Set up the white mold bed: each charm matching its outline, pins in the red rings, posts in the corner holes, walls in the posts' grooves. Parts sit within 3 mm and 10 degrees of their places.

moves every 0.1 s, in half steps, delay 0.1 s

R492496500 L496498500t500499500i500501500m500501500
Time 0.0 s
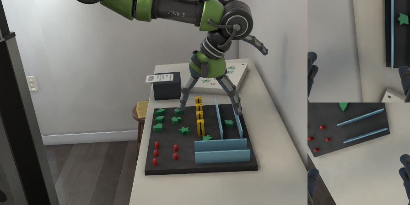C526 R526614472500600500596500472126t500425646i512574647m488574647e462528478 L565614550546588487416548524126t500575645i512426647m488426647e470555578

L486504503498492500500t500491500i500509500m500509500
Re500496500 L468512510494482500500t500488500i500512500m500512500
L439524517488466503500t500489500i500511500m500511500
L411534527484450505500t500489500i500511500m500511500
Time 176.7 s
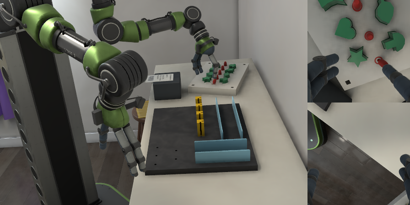C526 R469624439500600500563500422126t500425646i512574647m488574647e421537480 L541650623501600502562501422070t500548646i512460647m488460647e449590609

Lt500476499
L487540515t500476499
L485540517t500475498
L483540521t500474498
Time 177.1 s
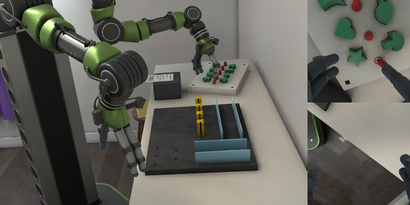C526 R469624439500600500563500422126t500425646i512574647m488574647e421537480 L541650623501600502563501422069t500546646i512460647m488460647e449590609

L481542521t500475498
L491524515t500497501
Lt500510501
Lt500512501
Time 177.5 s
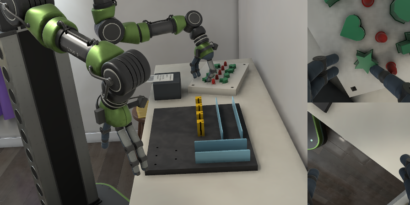C526 R470624439500600500563500422126t500425646i512574647m488574647e421537480 L539655625495600506563508422050t500528645i512460647m488460647e449590609

Lt500512500
Lt500509500
Lt500508500
Lt500507500
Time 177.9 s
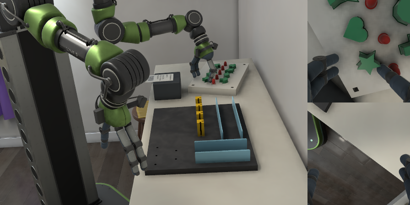C526 R470624439500600500563500422126t500425646i512574647m488574647e421537480 L538655626494600507563509423062t500539645i512460647m488460647e449590609

hold
L498494500t500505500
L498466500
L500436498
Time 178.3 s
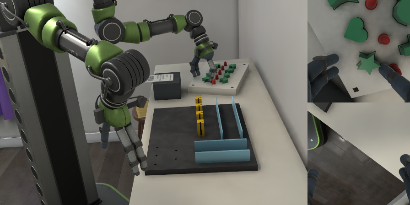C526 R470624439500600500563500422126t500425646i512574647m488574647e421537480 L538654626494600507563510423065t500542645i512460647m488460647e449590609

L504436494
L507456488t500498500
L511486483t500497500
L513506483t500497500
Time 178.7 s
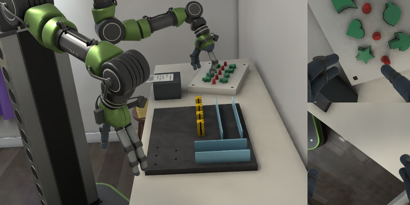C526 R470624439500600500563500422126t500425646i512574647m488574647e421537480 L540645625494600507563510423067t500544645i512460647m488460647e449590609

L509512489
hold
hold
hold
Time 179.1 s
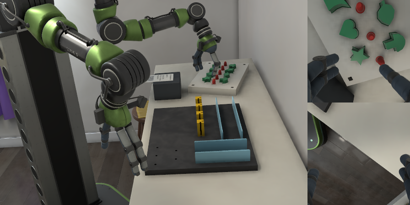C526 R470624439500600500563500422126t500425646i512574647m488574647e421537480 L542647623494600507563510423065t500542645i512460647m488460647e451590609

L496500500
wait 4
L498500500
hold
hold
hold
L498500500
L500504500
L498512500
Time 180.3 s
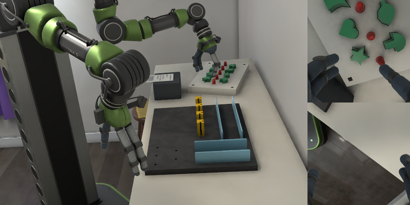C526 R470624439500600500563500422126t500425646i512574647m488574647e421537480 L541647623494600507563510423065t500542645i512460647m488460647e450590609

L498518500
L494520500
L492520500
L488524501
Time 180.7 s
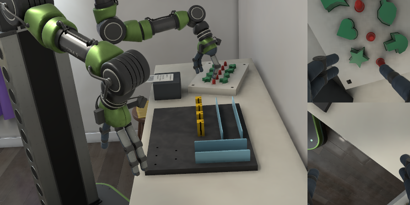C526 R470624439500600500563500422126t500425646i512574647m488574647e421537480 L542650623494600507563509423065t500543645i512460647m488460647e451590609

L486528503t500498501
L488532503
L488534503
L490534503
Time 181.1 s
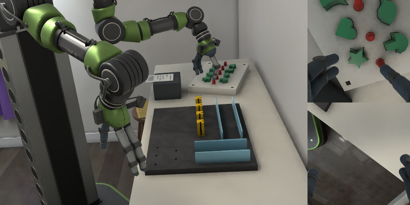C526 R469624439500600500563500422126t500425646i512574647m488574647e421537480 L541651623497600506563506423066t500543645i512460647m488460647e450590609

Lt500497502
hold
Lt500497502
hold
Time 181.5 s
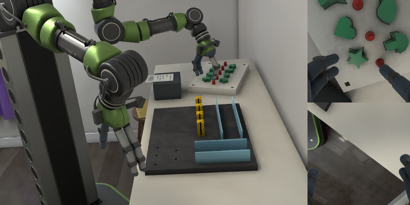C526 R469624439500600500563500422126t500425646i512574647m488574647e421537480 L541651623498600505563505423065t500542645i512460647m488460647e449590609

hold
L492506504
L494486502t500498502
L496472492506504508500
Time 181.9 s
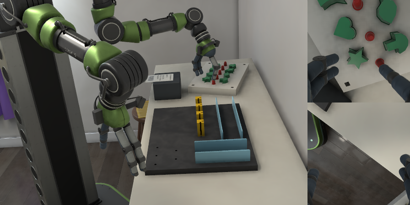C526 R469624439500600500563500422126t500425646i512574647m488574647e421537480 L541651623498600505563505423065t500542645i512460647m488460647e449590609

L495462476504508504500t500496501
L489460445502514502500t500499500
L481464413500518500500t500496499i500504500m500504500
L478474389498522498500t500488499i500512500m500512500
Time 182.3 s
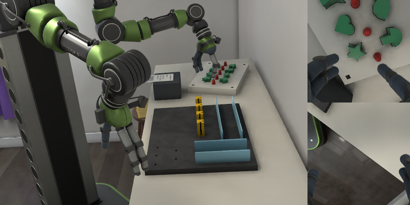C526 R470624439500600500563500422126t500425646i512574647m488574647e421537480 L541647619495600507560508421062t500540647i512460647m488460647e449590608

L477484377498526498500t500487499i500512500m500512500
L477490371496526498500t500492500i500512500m500512500
L477494369496526498500t500494500i500505500m500506500
L477494369496526498500t500499500m500502500
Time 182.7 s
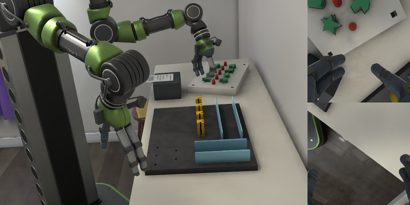C526 R470624439500600500563500422126t500425646i512574647m488574647e421537480 L537643600497600507548508413039t500528646i512472647m488472647e444590607

L477496369496528498500t500494498i500503499m500503499
L477496369494528498500t500499500i500503500m500502500
L477496369494528500500m500502500
L477496369494526500500
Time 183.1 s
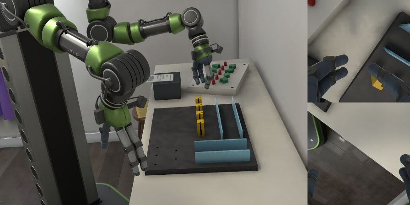C526 R470624439500600500563500422126t500425646i512574647m488574647e421537480 L533643577499600506534506406031t500523645i512475646m488476647e443590607

L477494369496526500500
L477494369496526498500
L477496369494526498500
L477498369494526500500
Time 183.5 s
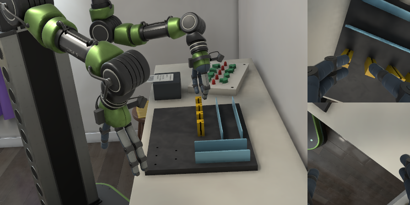C526 R470624439500600500563500422126t500425646i512574647m488574647e421537480 L530642555500600504519504402031t500525646i512477647m488476647e447590606

L477500371494526500500
L479504375496526500500
L480510385496524500500
L483518411496520500500
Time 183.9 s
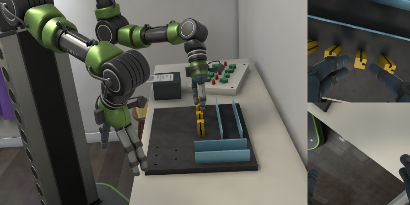C526 R470624439500600500563500422126t500425646i512574647m488574647e421537480 L526642533500600502504502400031t500525646i512477647m488476647e454589600

L489522439496514500500
L492518468
L495508488498504500500
L498502498
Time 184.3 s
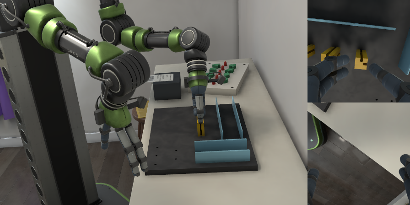C526 R470624439500600500563500422126t500425646i512574647m488574647e421537480 L524646520500600501494501400031t500525646i512477647m488476647e459588595

hold
hold
hold
hold
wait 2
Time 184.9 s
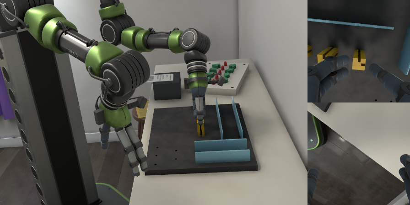C526 R470624439500600500563500422126t500425646i512574647m488574647e421537480 L524646520500600500494500400031t500525646i512477647m488476647e459588594

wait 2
L496502502
L496512502
L496524502
L498534502
L498536500t500495500i500504500m500505500
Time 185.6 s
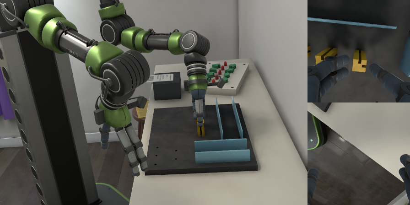C526 R470624439500600500563500422126t500425646i512574647m488574647e421537480 L523649520500600500494500400031t500525646i512477647m488476647e459588595

L498526500t500494500i500510500m500511500
L498514500t500494500i500505500m500505500
Lt500494500i500505500m500506500
Lt500495498i500503499m500504499
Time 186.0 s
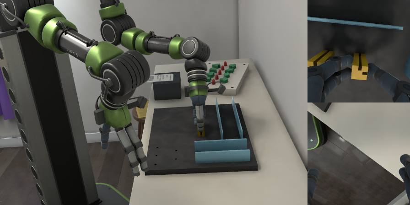C526 R470624439500600500563500422126t500425646i512574647m488574647e421537480 L524653520500600500494500400020t500520646i512483647m488483647e459588594

L498500502t500486494i500512496m500512496
Lt500477488i500519492m500519491
Lt500475487i500521491m500522490
hold
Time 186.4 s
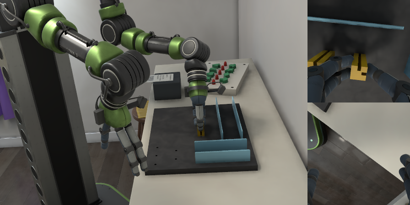C526 R470624439500600500563500422126t500425646i512574647m488574647e421537480 L523653520500600500494500400015t500517645i512484646m488484647e459588594

L498490500
L498482500
L498472500
L498466502498502498500
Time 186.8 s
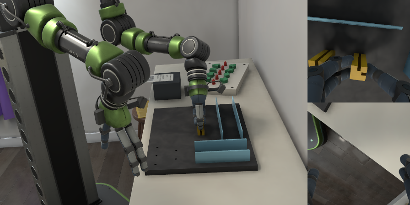C526 R470624439500600500563500422126t500425646i512574647m488574647e421537480 L523652520500600501494501400015t500516644i512484646m488484647e459588594

L498474500
hold
L498494502
hold
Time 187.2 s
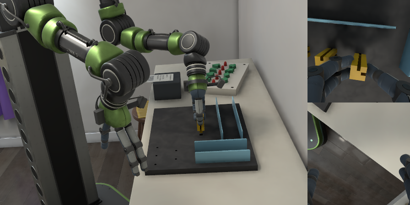C526 R470624439500600500563500422126t500425646i512574647m488574647e421537480 L523648520501600500493500400015t500516644i512484646m488484647e459588595

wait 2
L498480500500502500500
L500462502500510500500
L505446514500530500500t500477489i500521491m500522490
L512442529500552498500
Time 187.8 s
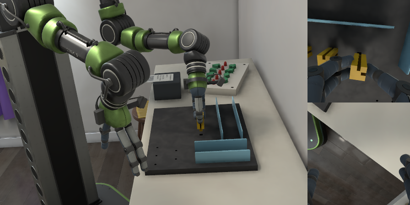C526 R470624439500600500563500422126t500425646i512574647m488574647e421537480 L524646520501600500491500400015t500516644i512484646m488484647e459588595

L521448547498570492500
L525460559495576486500
L526472567491576476500
L526482569488574469500
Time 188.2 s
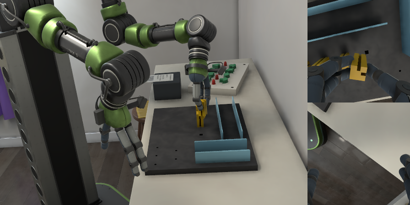C526 R470624439500600500563500422126t500425646i512574647m488574647e421537480 L527637527504600498458500409015t500516644i512484646m488484647e462588595

L526488569488572463500
L526492567492570456500
L526496567497570454500
L526498567505568454500
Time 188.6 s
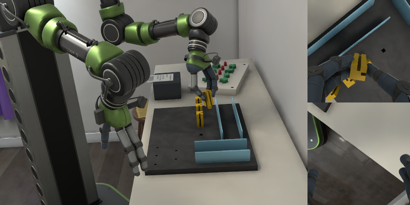C526 R470624439500600500563500422126t500425646i512574647m488574647e421537480 L531635537518597487428504431015t500516644i512484646m488484647e458589600

L528500569514568455500
L528500569520568457500
L530500570526568460500
L530500570532568464500
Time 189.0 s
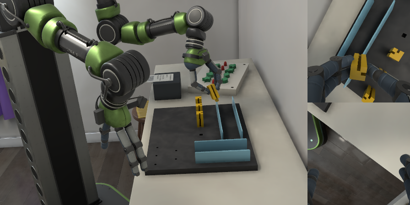C526 R470624439500600500563500422126t500425646i512574647m488574647e421537480 L538635549539590478410531469015t500516644i512484646m488484647e454590603

L530500572538566468500
L532500572542566472500
L532498572545566475500
L532498570547566479500t500478490m500523490
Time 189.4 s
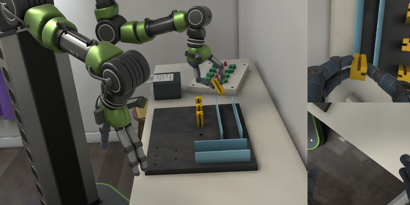C526 R470624439500600500563500422126t500425646i512574647m488574647e421537480 L544635561547585478415551513015t500516644i512484646m488484647e453590604

L532498570547566483500
L534498572549566489500
L534498572550568493500
L534500572548568499500
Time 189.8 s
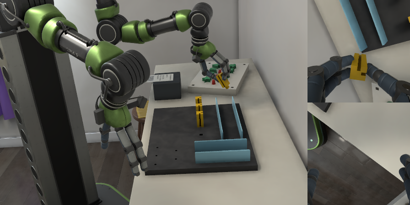C526 R470624439500600500563500422126t500425646i512574647m488574647e421537480 L549635572549585481431551551015t500516644i512484646m488484647e454590604

L534500568546568507500
L534502568543568516500
L534504566540568526500
L532508562534566534500
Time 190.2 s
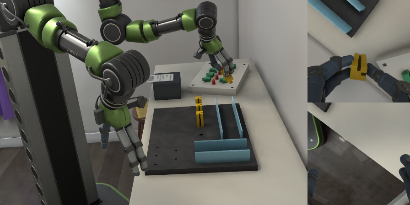C526 R470624439500600500563500422126t500425646i512574647m488574647e421537480 L556636585540591487463529588015t500516644i512484646m488484647e458589603

L531512560526564541500
L529516556521564545500
L527526553514566539500
L523534547510566532500
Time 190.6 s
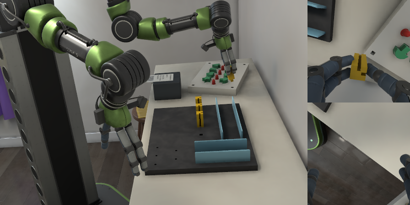C526 R470624439500600500563500422126t500425646i512574647m488574647e421537480 L561638595515599492496508600015t500516644i512484646m488484647e469587602

L514538535505556520500
L507534520503544510500
L501522510502526502500
L498510502
